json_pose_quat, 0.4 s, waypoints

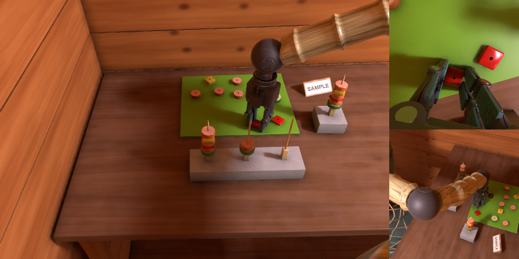R 723 -221 27, 1 0 -100, -83 -55 -1, 31. Base. Camera 128 192 725, 66 -23 -72, -36 -93 -4
{"arm": {"position": [0.723, -0.221, 0.027], "rotation": [0.003, -0.880, 0.474, -0.003], "gripper": 0.031}, "base": [0.000, 0.000, 0.000]}

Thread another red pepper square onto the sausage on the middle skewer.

{"arm": {"position": [0.722, -0.221, 0.038], "gripper": 0.023}}
